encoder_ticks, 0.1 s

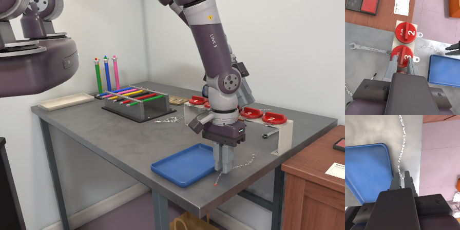R joints -7 67 18 75 0 20 -28, 489 -138 28, -1 0 -100, 57 -82 0, 14. L joints -3 68 17 53 57 36 -104, 638 52 132, 28 -51 -82, -87 -50 1, 28. Torso joints 856. Base. Camera 248 -763 393, 17 93 -32, 98 -20 -6
1970,2816,2258,2897,2046,2271,1734,14,2018,2826,2239,2655,2700,2455,869,28,856,0,0,2048

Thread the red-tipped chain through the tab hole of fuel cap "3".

1969,2822,2259,2894,2046,2267,1735,14,2014,2837,2236,2646,2700,2453,871,28,856,0,0,2048
